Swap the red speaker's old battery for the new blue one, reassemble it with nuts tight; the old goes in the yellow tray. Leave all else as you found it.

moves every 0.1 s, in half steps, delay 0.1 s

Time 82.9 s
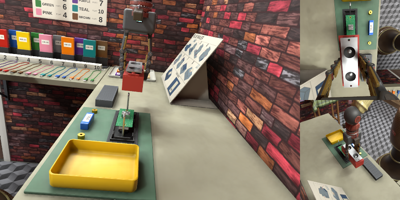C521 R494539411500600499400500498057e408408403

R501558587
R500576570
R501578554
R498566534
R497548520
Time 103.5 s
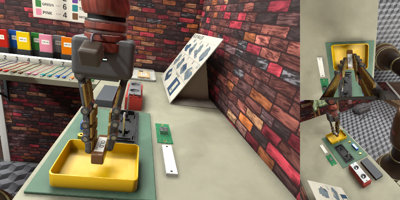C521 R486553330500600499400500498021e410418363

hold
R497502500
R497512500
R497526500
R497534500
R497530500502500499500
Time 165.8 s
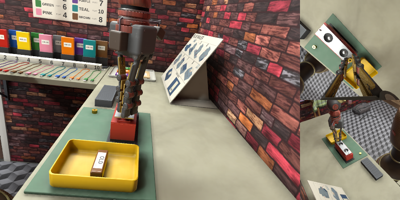C521 R494547358500600500570500428014e412415377

R496502495498612501500
R495502496498606501510
R495502496498570501500
hold
hold
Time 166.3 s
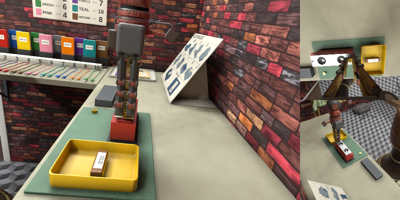C521 R493548358499600500498500400016e412415377

R499496498500494500500
R498494501500454500500
R498494501500410497500
R497496500502386499500
R496496498500382500500
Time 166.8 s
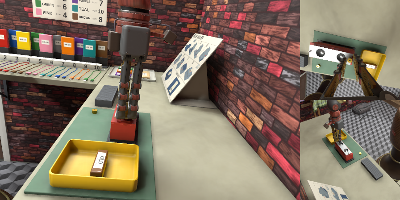C521 R494548358500600500537500407024e412416377

R498496497500382500500
R497496500502382499500
R497496500502382499500
R497498500500380500500
R499496498500380500500
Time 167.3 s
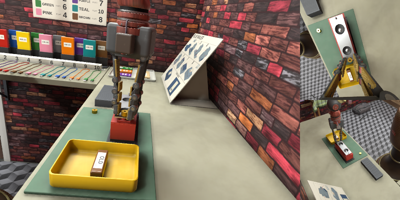C521 R493548358500600500599500486024e411415377

R497496500500382500500
R496496498502382499500
R496498498500382500500
R498496497500382500500
R497496500500382500500
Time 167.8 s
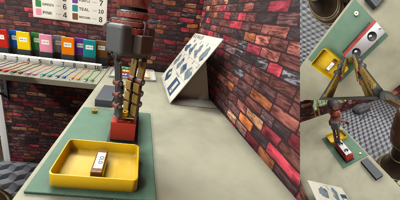C521 R493548357500600499562500579024e411415378

R497496500502380499500
R497498500500380500500
R499496498500382500500
R497496500500382500500
R497496500502382499500
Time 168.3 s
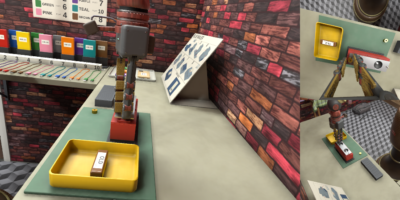C521 R494548358500600500463500593024e411415378

R497498500502382499500
R497496500500382500500
R497496500500380500500
R497496500500380500500
R498496497502382499500
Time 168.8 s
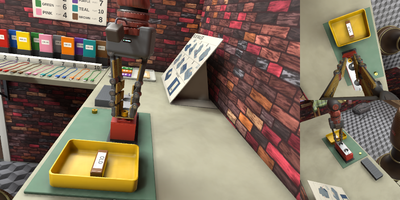C521 R493548358500600500401500514024e411415377

R499496498502382499500
R497496500502382499482
R497498500499380498500
R497498500499388498500
R497496500500428500500
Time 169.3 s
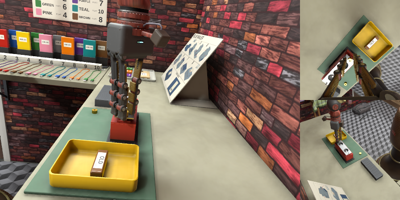C521 R494548358500600500438500421024e411416377

hold
R496496498500496500500
hold
hold
hold
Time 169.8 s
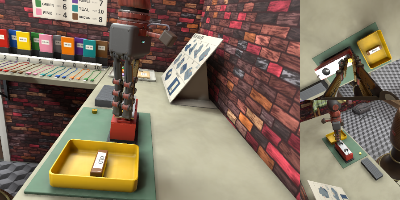C521 R494548358500600500457500410015e411416378

R498496497500546500500
R498496497500594500500
R496496498500618500500
R496496498500620500500
R496496498500620500500
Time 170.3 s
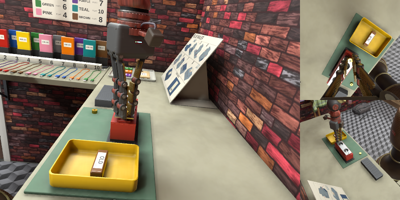C521 R494548358500600500413500451014e411416377

R496496498500620500500
R496496498500620500500
R496496498500618500500
R496496498498618501500
R497496500498618501500
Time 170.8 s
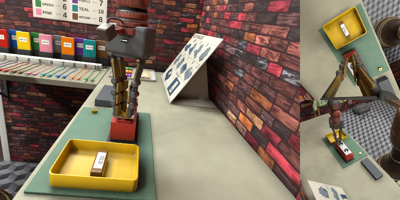C521 R493548358501600500414500552014e411415377

R497496500500620500500
R497496500500620500500
R499496498500620500500
R499496498500618500500
R499496498500618500500
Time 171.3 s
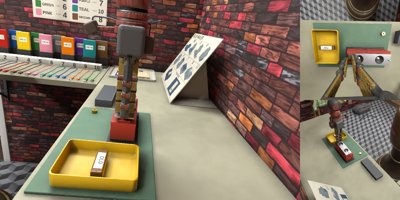C521 R493548358500600500502500600014e411415378

R499496498499618498500
R499496498499620498500
R499496498499620498500
R499496498500618500500
R498496497500618500500
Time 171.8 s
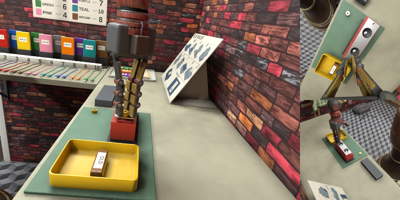C521 R493548358500600500588500548014e411416378

R498496497500618500500
R498496497499620498500
R498496497499620498500
R498496497498618501500
R498496497498618501500
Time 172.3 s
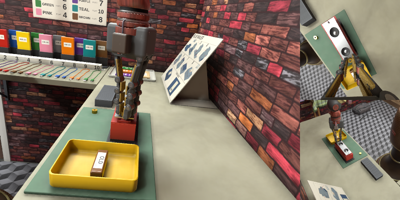C521 R493548358500600500585500448014e411416378

R498496497500618500500
R496496495499620498500
R496496495500612500510
R496496495498572501500
R498496497498530501500
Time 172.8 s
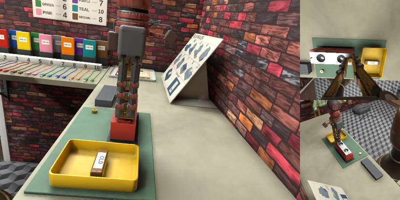C521 R493548358500600501502501400014e411416377

hold
R497498500500492500500
R497498500500452500500
R497496500502410499500
R497496500502386499500
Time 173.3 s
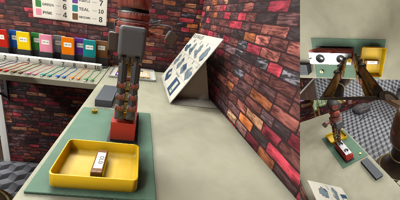C521 R494548357499600500518500402024e412416377

R496496498500382500500
R496496498500380500500
R497496500502380499500
R497496500502382499500
R497498500500382500500
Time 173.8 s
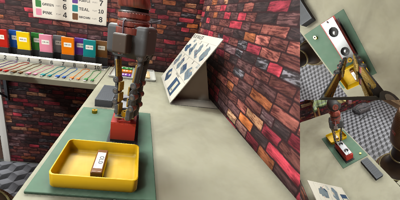C521 R494548358500600500594500466024e411416377

R497496500500382500500
R497496500500382500500
R496496498502382499500
R496498498500380500500
R498496497500380500500
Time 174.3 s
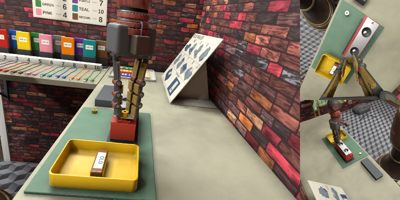C521 R493548358500600500577500564024e411415378

R499496498500382500500
R497496500502382499500
R497498500500382500500
R497496500500382500500
R497496500500382500500
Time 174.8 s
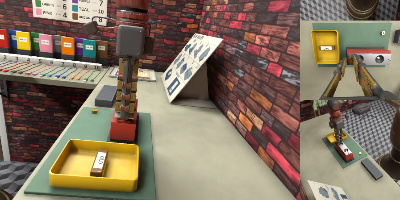C521 R493548358500600500483501599024e411415377

R497496500502380499500
R497496500502380499500
R499496498500382500500
R499496498500382500500
R497498500500382500500
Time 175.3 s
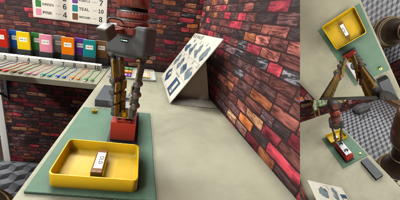C521 R494548358500600500406500535024e411416377

R496498498502382499500
R496496498502380499500
R496496498502380499482
R497496500499382498500
R497496500499390498500
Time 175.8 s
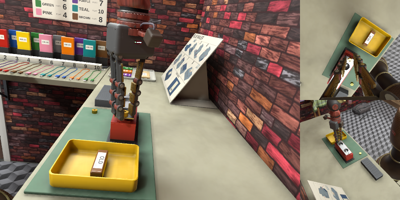C521 R493548357500600501423500436024e411416377

R497496500500428500500
R497496500500470500500
hold
hold
hold
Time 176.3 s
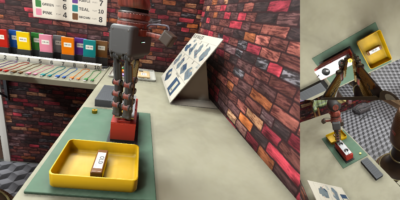C521 R493548358500600500457500410015e411416378

hold
R498496497500548500500
R498496497500594500500
R498496497500618500500
R498496497500620500500
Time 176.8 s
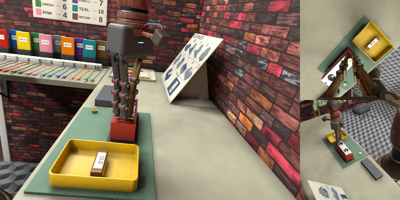C521 R494548358500600500425500434014e411416377

R496496498500620500500
R496496498500620500500
R496496498500620500500
R496496498500620500500
R496496498500620500500
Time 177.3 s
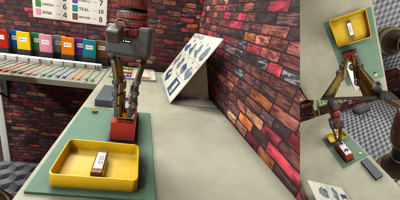C521 R493548358501600500405501533014e411415377

R498496497498618501500
R499496498498618501500
R499496498500618500500
R499496498500620500500
R499496498500620500500
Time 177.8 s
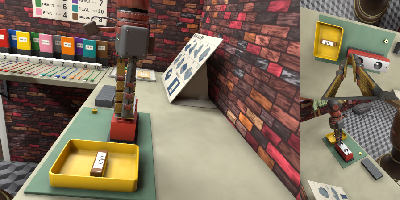C521 R493548358500600500481500598013e411416378

R499496498500618500500
R499496498499618498500
R498496497499620498500
R498496497500620500500
R498496497500618500500
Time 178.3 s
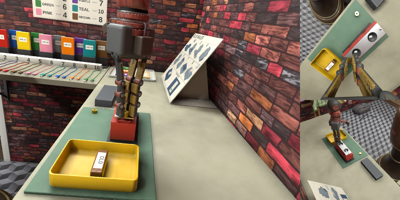C521 R493548358500600500576500565013e411416378

R499496498500618500500
R498496497497618500500
R498496497498620501500
R498496497500620500500
R498496497500620500500
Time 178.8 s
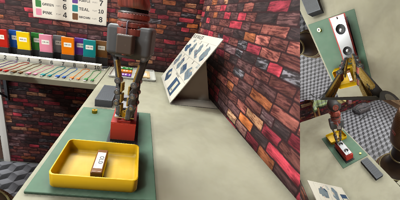C521 R493548358499600500594501467013e412416378

R498496497498618501500
R498496497498618501500
R498496497498618501500
R498496497499612498511
R498496497497572500500
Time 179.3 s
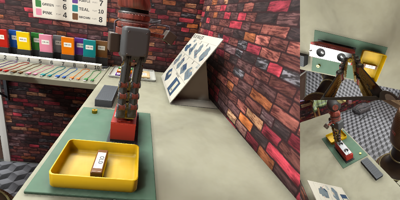C521 R493549358499600501519501402013e412416377

R498496497498530501500
hold
R497498500500492500500
R497496500500452500500
R497496500502410499500
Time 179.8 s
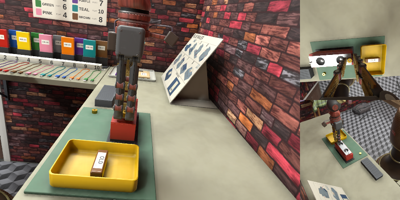C521 R493549357499600500502500400025e412416377

R497496500502386499500
R496496498502382499500
R497496500500382500500
R497496500500382500500
R497498500500380500500
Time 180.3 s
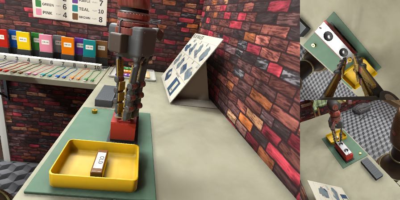C521 R493548358499600500585500447025e411416377

R498496497502380499500
R496496498502382499500
R497496500502382499500
R497498500500382500500
R499496498500382500500
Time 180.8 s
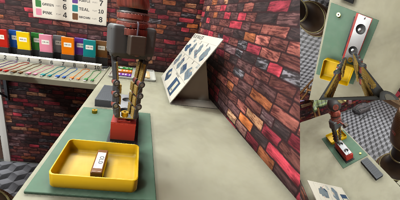C521 R493548358500600500588500547025e411416378

R497496500500382500500
R497496500500382500500
R497496500500380500500
R497496500502380499500
R497496500502382499500
